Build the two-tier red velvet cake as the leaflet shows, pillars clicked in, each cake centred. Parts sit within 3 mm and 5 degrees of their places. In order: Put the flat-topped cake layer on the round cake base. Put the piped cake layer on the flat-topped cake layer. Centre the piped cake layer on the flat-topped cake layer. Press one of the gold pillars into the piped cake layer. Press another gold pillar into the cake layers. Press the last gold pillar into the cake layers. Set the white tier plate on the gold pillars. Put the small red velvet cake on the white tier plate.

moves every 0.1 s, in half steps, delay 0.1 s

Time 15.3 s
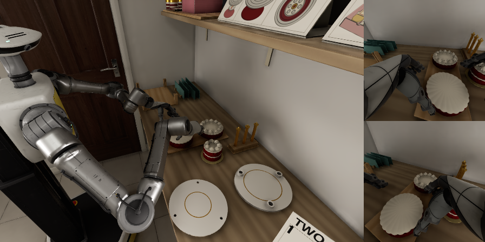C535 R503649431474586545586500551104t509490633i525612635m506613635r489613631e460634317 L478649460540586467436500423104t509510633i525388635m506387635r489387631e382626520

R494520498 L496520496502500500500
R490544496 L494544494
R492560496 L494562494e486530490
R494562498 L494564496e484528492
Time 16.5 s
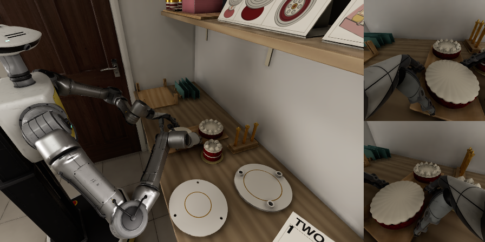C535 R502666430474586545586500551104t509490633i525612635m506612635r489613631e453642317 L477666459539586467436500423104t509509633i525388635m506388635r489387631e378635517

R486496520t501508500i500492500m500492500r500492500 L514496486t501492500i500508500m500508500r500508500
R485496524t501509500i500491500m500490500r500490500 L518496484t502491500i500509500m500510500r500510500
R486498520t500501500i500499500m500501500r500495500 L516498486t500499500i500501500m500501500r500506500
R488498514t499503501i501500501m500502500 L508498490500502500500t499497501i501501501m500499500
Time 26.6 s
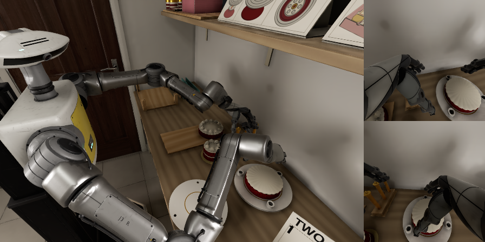C535 R573630377495587549600500510104t509490633i525613634m506613635r489613631e495624289 L567625414522587455410500456104t509510633i525387634m506387635r489387631e459581479

R457452588498492501500 L454450589501494502500e459462569
R457458592500492500500 L450462592501494504500
R455470593500494500500 L447478595501494504500
R455476595498494501500 L443490594502494501500
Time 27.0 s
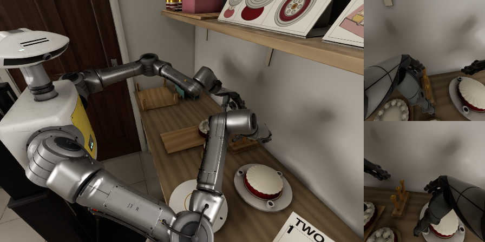C535 R564622396492587548599501515104t509490633i525613634m506613635r489613631e501621301 L557617433524587457413500451104t509510633i525387634m506387635r489387631e449575494

R456490597498492499500 L440504593502494501500e438498569
R456502599498492499500 L440516591501494502500e438500562
R458514596500492500500 L441528588501494502500
R461522595500492500500 L440536586501494502500
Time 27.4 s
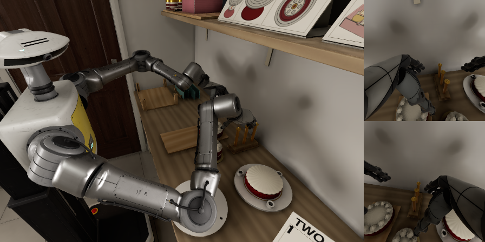C535 R556622417490588546598501520104t509490633i525613634m506613635r489613631e504621317 L545620453526588460415500447104t509510633i525387634m506387635r489387631e435575509

R463534593499494498500 L442540584501496502500
R462536591499494498500 L443542582501496502500
R465544584499494498500e490516563 L444548577502494501500e440518537
R467550577499494498500e488516557 L448554570502494501500e444518532
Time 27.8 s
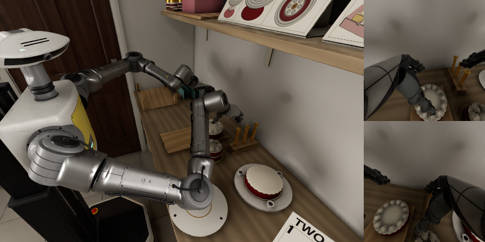C535 R548630437488589544597500525104t509490633i525613634m506613635r489613631e503625331 L534629471527588461417500444104t509510633i525387634m506387635r489387631e420580519

R475554561500494500500 L461556554
R484556540500496500500 L473558536501496502500
R493548519 L484550519
R497538503502498499500 L493540506
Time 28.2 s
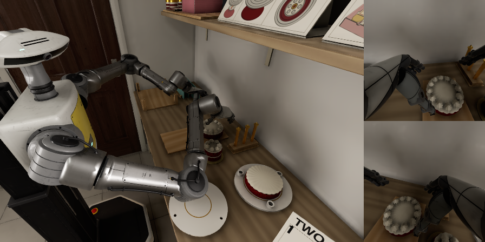C535 R545642447487589543596501528104t509490633i525613634m506613635r489613631e500629338 L528641480527589463419500441104t509510633i525387634m506387635r489387631e413586523

R498522499 L498524499
hold
hold
R499498496
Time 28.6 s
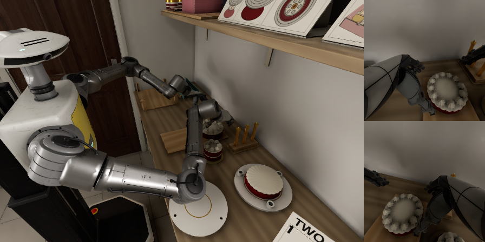C535 R545645447487589544596500529104t509490633i525613634m506613635r489613631e500631338 L528645480527589463419500441104t509510633i525387634m506387635r489387631e413588523

hold
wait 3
L499498496
R500498494 L500498494
hold
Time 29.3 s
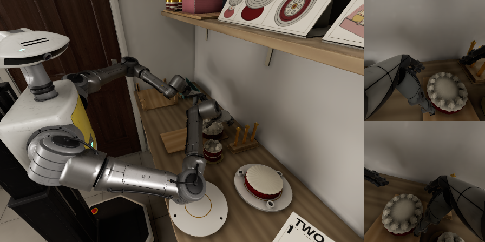C535 R545645447487589544596500529104t509490633i525613634m506613635r489613631e499631337 L528645480527589463419500441104t509510633i525387634m506387635r489387631e413588523

hold
hold
R498516499 L499516498500498500500
R499538496 L502536499
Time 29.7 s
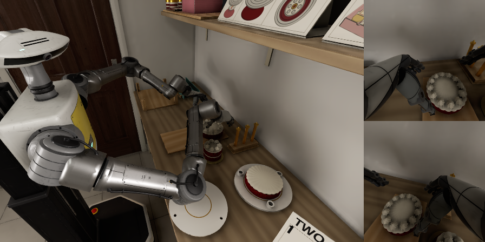C535 R545646446487589544596500529104t509490633i525613634m506613635r489613631e499632337 L528646480527589463419500441104t509510633i525387634m506387635r489387631e414589523

R501556496 L502554499e512536491
R501562496499502498500 L502562499e510538491
R499562496 L499562496502500499500
R497558497500500500500 L498556499
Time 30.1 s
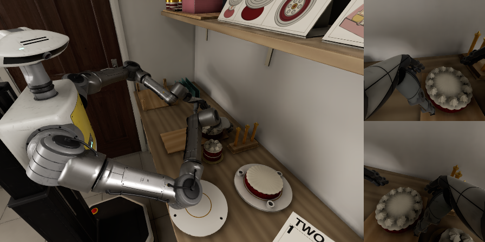C535 R545659446487589543596500528104t509490633i525613634m506613635r489613631e495638336 L529659480527589463419500441104t509510633i525387634m506387635r489387631e415597521

R498542499 L499542498
R499530498 L498532499
R499516498 L498514499
Re502496501 L498504499
